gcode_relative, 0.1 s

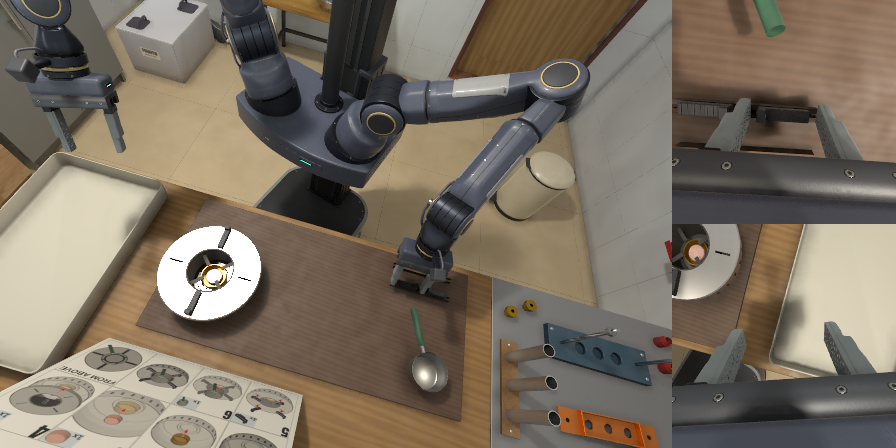R 540 -176 254, 33 26 -91, 61 -79 0, 75. L 333 469 46, 29 9 -95, 30 -95 0, 62. Base. Camera 687 372 759, -47 -16 -87, -53 84 13

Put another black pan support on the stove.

G4 P0
